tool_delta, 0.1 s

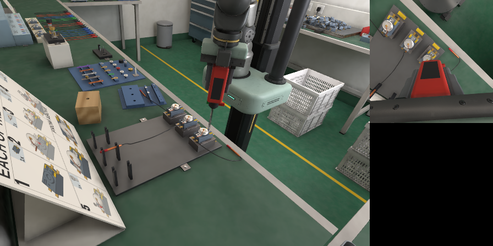R 113 293 573, -1 100 0, 99 1 -14, 42. Base. Camera 503, 5 60 80, 100 -8 0

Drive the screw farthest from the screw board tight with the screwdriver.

R500500504500500501478
